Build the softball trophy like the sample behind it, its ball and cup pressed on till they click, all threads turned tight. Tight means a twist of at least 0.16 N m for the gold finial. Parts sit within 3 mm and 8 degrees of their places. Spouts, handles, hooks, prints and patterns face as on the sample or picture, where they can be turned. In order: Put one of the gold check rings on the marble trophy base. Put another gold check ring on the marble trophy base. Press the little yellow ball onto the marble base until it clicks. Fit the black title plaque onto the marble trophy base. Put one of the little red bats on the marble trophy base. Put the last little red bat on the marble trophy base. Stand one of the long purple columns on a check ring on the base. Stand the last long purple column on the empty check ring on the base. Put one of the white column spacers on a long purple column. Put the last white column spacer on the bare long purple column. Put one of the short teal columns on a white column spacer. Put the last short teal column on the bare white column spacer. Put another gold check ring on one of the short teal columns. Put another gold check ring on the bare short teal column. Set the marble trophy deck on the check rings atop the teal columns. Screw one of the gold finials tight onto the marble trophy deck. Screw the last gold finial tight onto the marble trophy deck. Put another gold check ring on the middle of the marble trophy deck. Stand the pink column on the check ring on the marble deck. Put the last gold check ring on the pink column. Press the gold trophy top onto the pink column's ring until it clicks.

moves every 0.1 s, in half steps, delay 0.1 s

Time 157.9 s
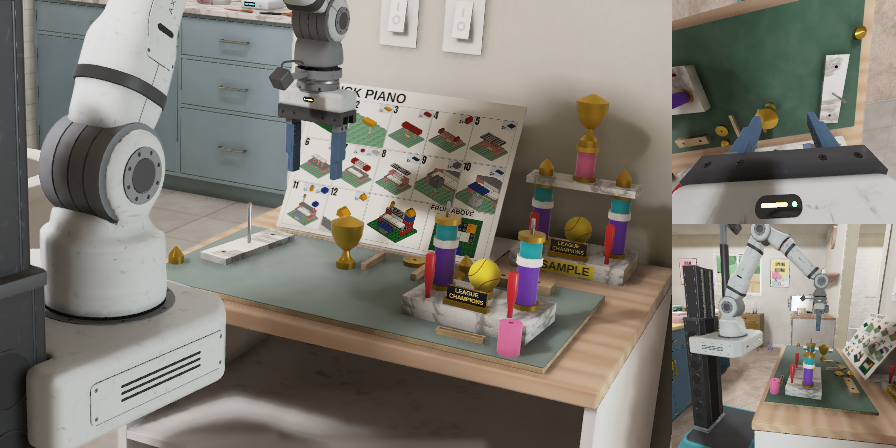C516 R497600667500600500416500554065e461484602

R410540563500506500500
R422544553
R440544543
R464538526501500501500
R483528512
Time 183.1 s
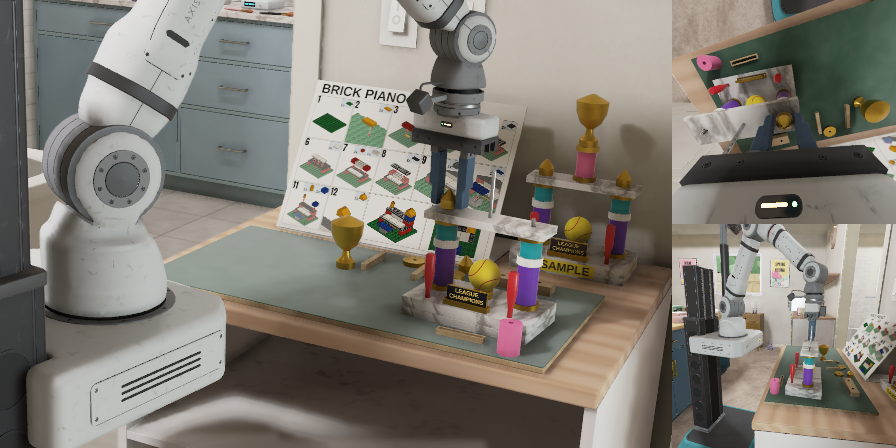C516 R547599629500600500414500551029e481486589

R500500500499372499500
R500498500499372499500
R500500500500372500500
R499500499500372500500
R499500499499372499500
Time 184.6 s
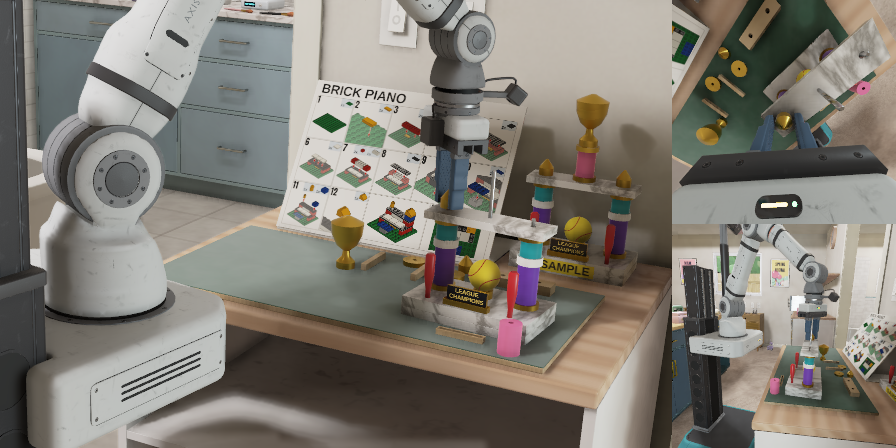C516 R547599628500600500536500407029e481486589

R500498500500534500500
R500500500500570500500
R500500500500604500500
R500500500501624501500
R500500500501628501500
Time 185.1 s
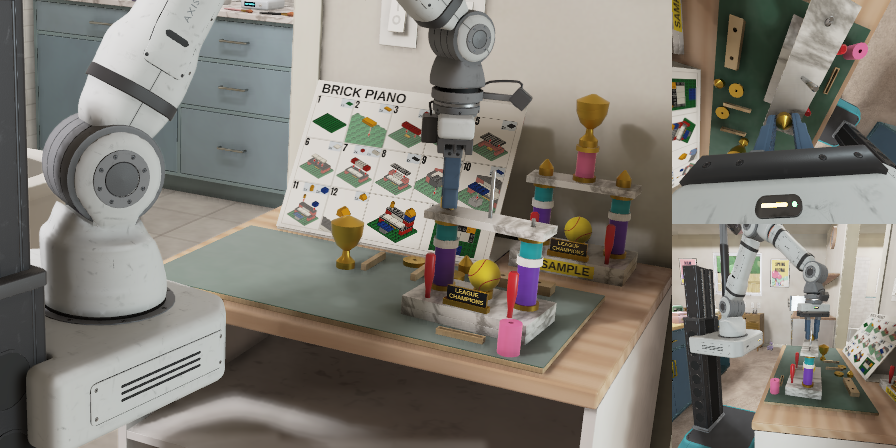C516 R547599628500600500482500402022e481486589

R500500500501628501494
R500500500500628500500
R500500500501628501500
R500500500501630501500
R500500500501630501500
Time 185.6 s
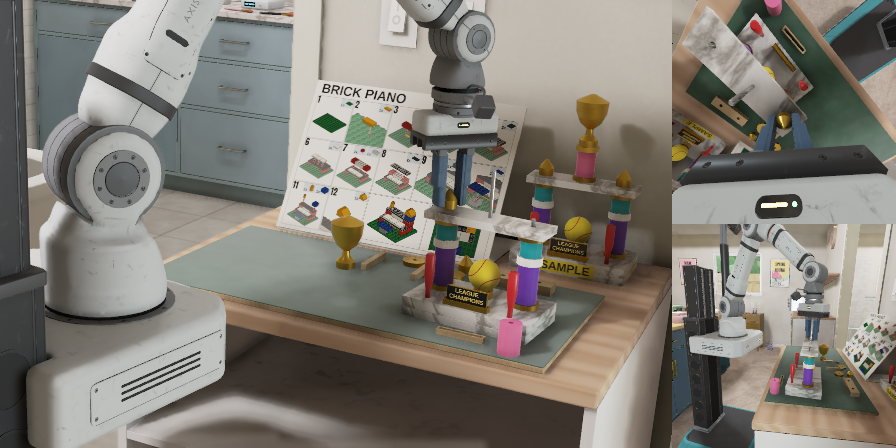C516 R547599628500600500404500473022e481486589

R501500501501624501500
R501500501501596501500
R501500501501564501500
R501500501501546501500
R501500501501542501500
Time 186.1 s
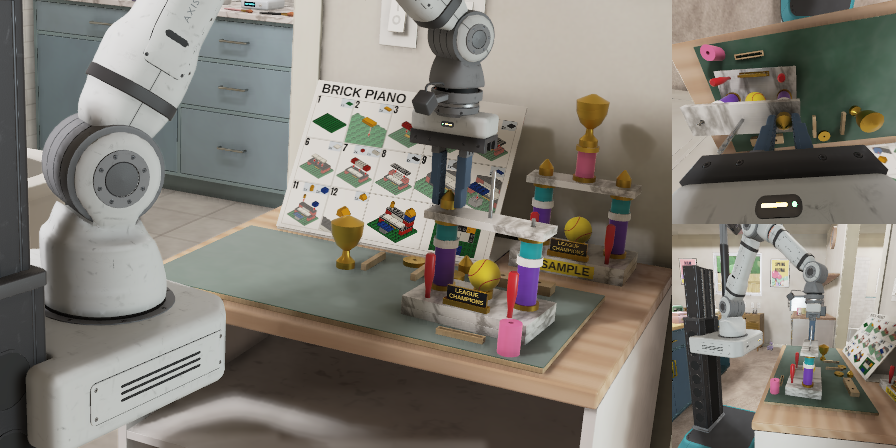C516 R547599628500600499415501553022e481486589

R501500501501542501500
R501500501501548501500
R501500501501576501500
R501500501503606500500
R501500501503624500500
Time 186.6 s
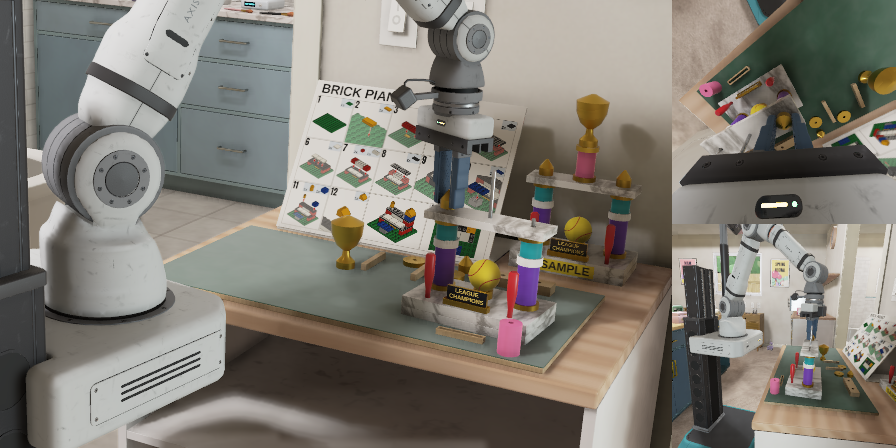C516 R547599628500600499452501588022e481486589

R501500501504622501500
R501500501503596500500
R501500501503566500500
R500500500503548500500
R500500500503542500500
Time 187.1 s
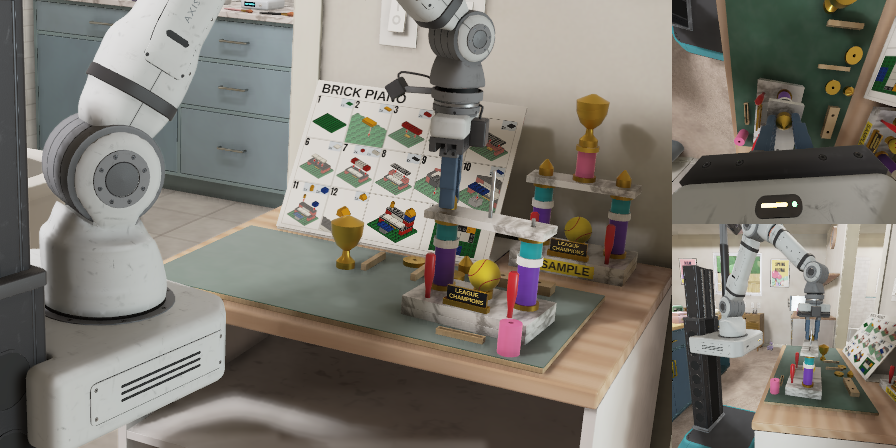C516 R547599628500600499532501595022e481486589

R501500499503542500500
R501500499503548500500
R501500499503576500500
R501500499501606499500
R501500499501624499500
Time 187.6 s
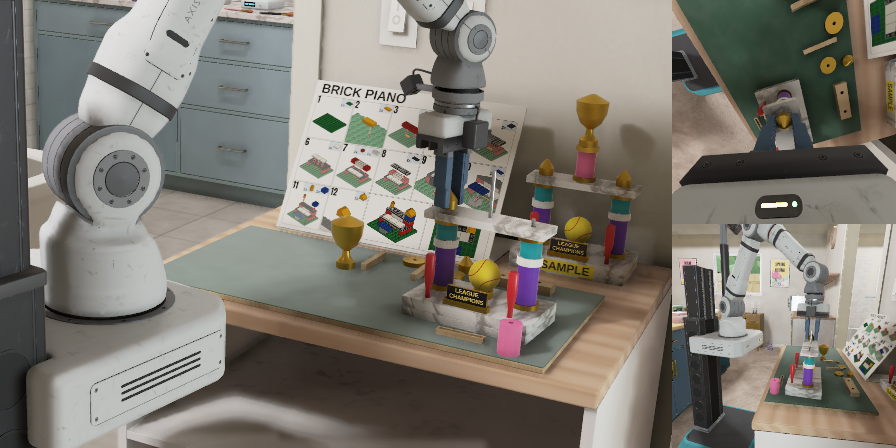C516 R547599628499600499575501566022e482486589

R500500500501628499500
R500500500501628499500
R500500500501628499500
R500500500501628499500
R500500500500620500500
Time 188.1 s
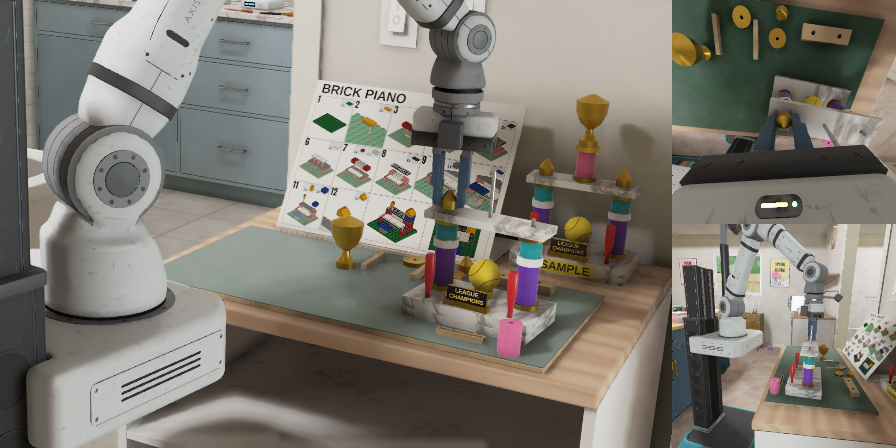C516 R547599628500600500593500463022e481486589

R500500500500580500500
hold
R500500500500506500500
hold
hold
R500500500500486500510
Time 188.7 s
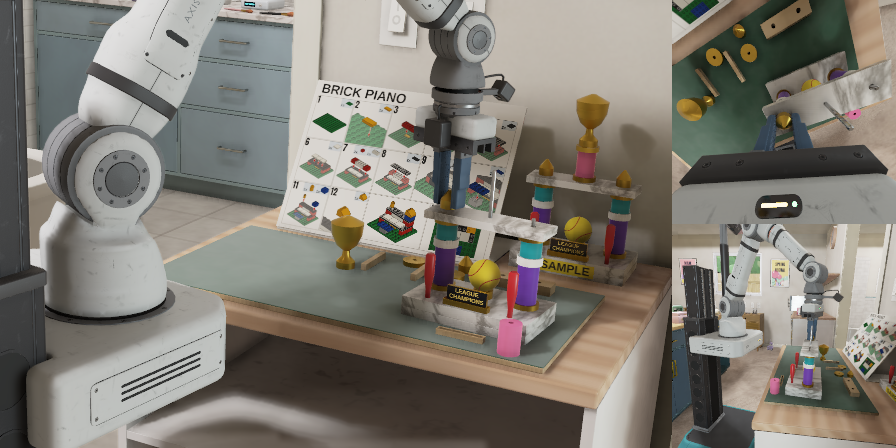C516 R547599628500600500566500425022e481486589

R500500500500468500507
R500500500500430500500
R500500500500396500500
R500500500500376500500
R500500500501372499500
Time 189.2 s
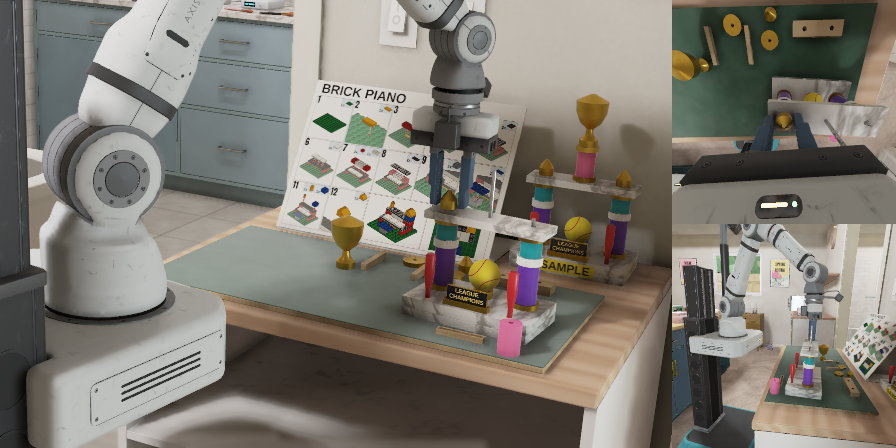C516 R547599629500600500596500471029e481486589

R500500500500372497500
R500500497499372499500
R500498500499370499500
R500500500500372500500
R500500500500372500500
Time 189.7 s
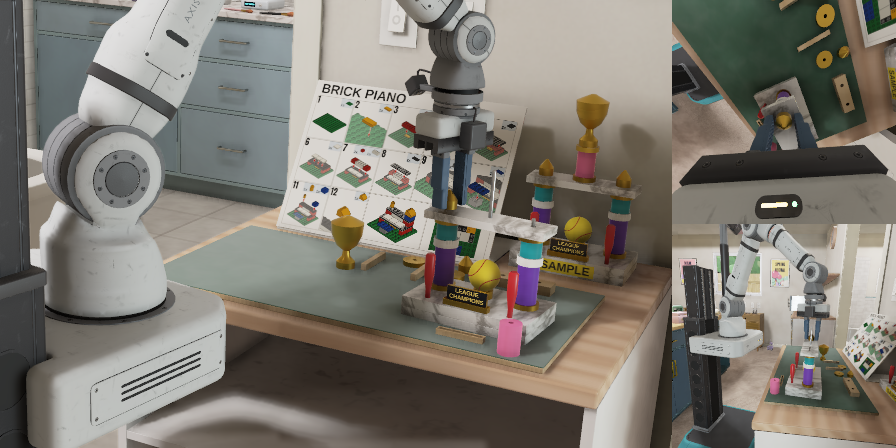C516 R547599629500600500568500573029e481486589

R500500500499372499500
R500498500499370499500
R500498500499370499500
R500500500500372500500
R500500500500372500500
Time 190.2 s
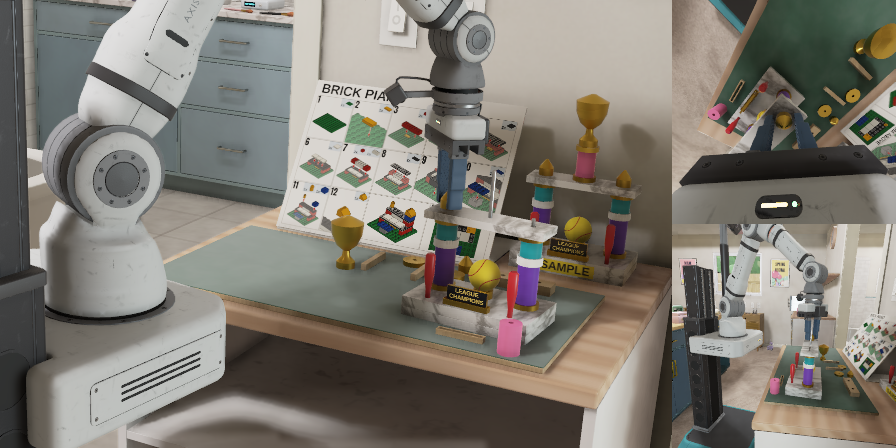C516 R547599628500600500464500593029e481486589

R500500500499372499500
R500500500499372499500
R499500501499372499500
R500500500500372500500
R499500499500370500500
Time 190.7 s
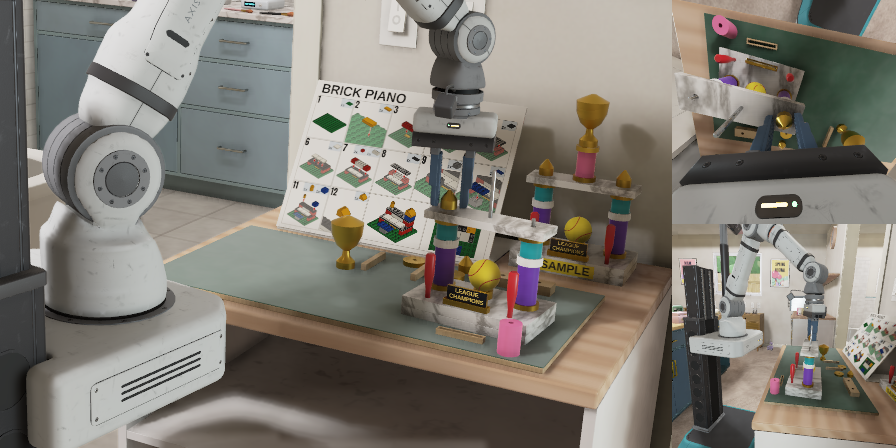C516 R547599629500600500400500509029e481486589

R499500499499372499500
R500500500500372497500
R500498500501372499500
R501498499500372500500
R500500500499372499500
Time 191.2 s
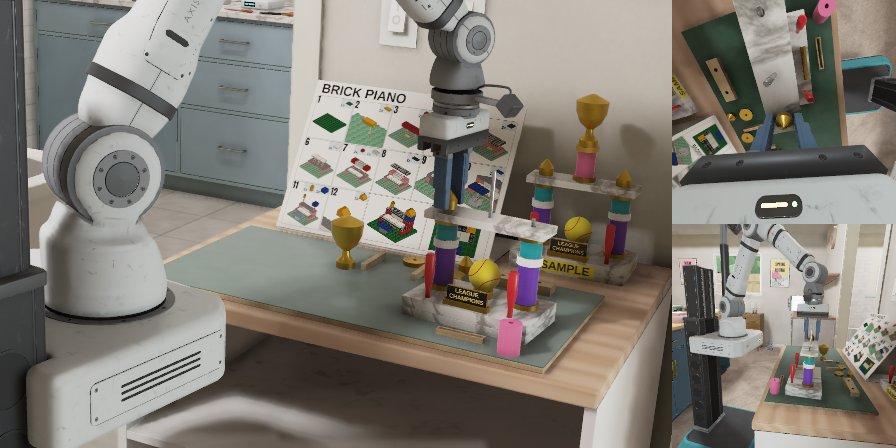C516 R547599628500600500448500415029e481486589

R500500500499370499500
R499500499499378499500
R499498499500420500500
R500500500
hold
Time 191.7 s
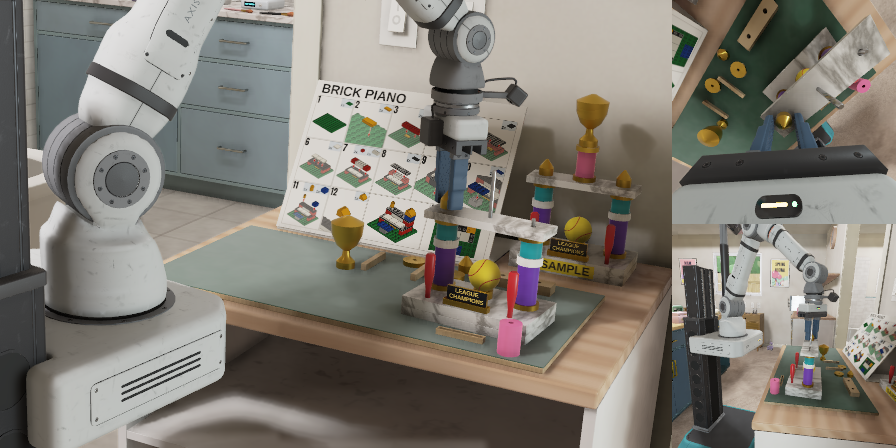C516 R547599628500600500536500407029e481486589

hold
hold
R500500500500514500488
R500500500500532500500
R500500500500570500500
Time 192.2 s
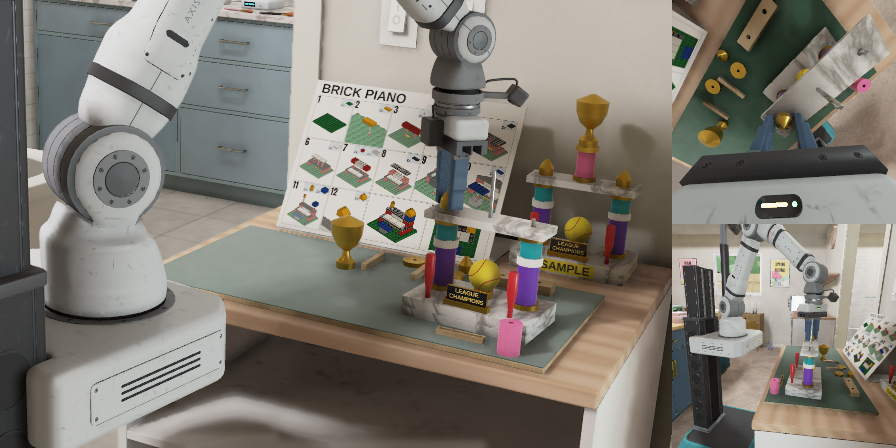C516 R547599628500600500530500405029e482486589

R499500501500604500500
R499500501500624500500
R499500501501628501500
R499500501501628501494
R499500501501628501500
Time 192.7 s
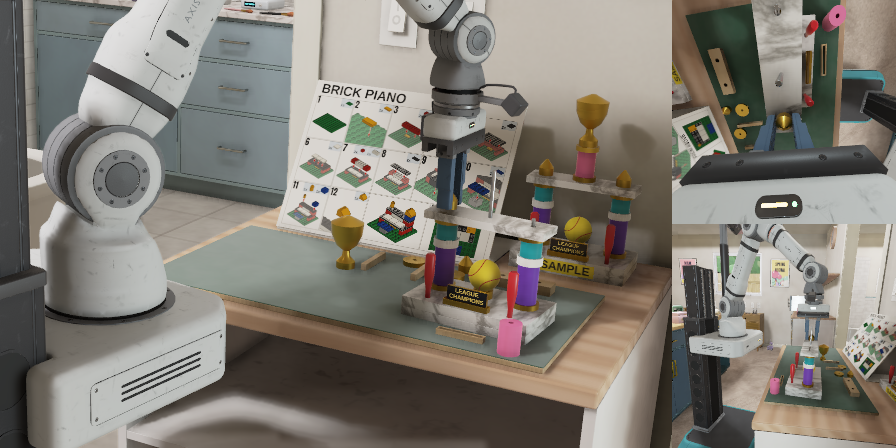C516 R547599628500600500441500419023e481486589

R499500501501628501500
R499500501501630501500
R500500503501630501500
R500500503503628500500
R501500501503628500500
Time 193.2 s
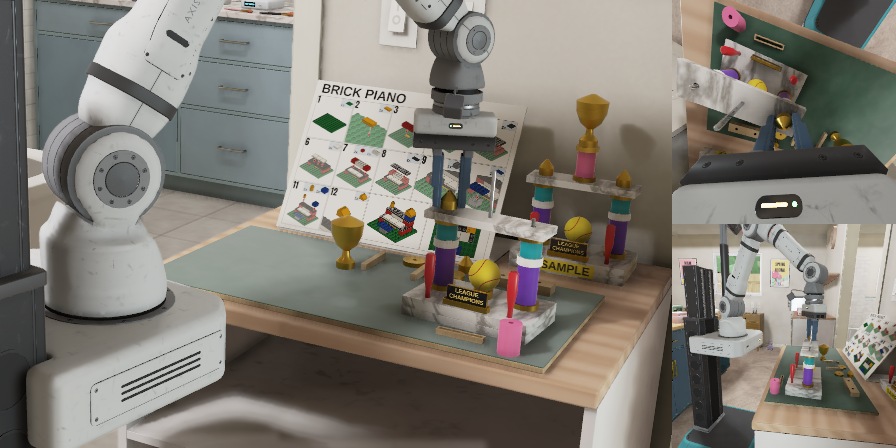C516 R547599628500600499402500518023e481486589

R501500501503628500500
R501500501503630500500
R501500501503630500500
R501500501503628500500
R501500501503628500500
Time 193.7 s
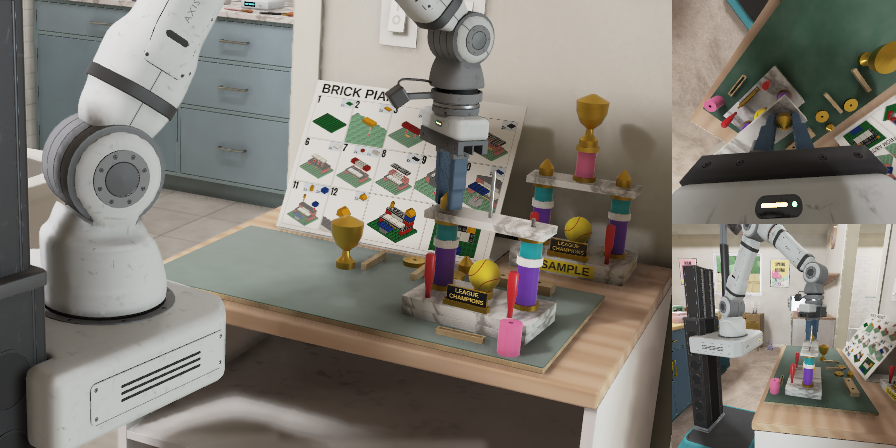C516 R547599628500600499473501596023e481486589

R503500500503628500500
R503500500503630500500
R503500500503630500500
R501500499503628500500
R501500499504628498500
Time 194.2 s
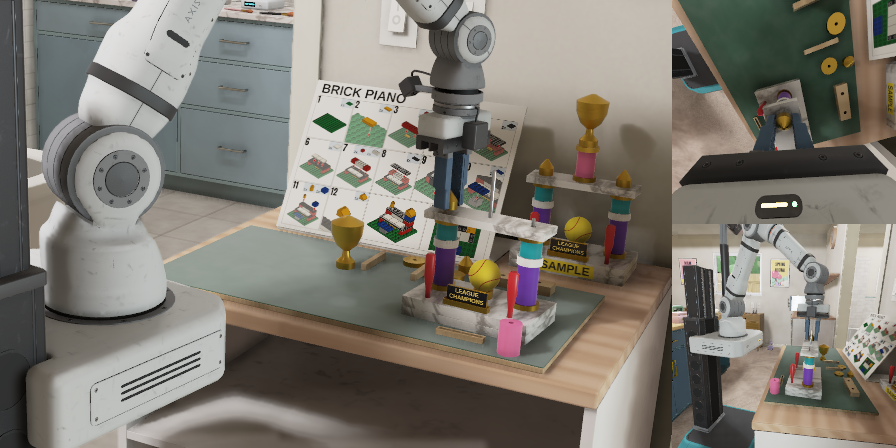C516 R547599629499600499574501567023e482487589

R501500499503628500500
R501500499501630499500
R501500499501628499500
R500500500501628499500
R499500499500620500500
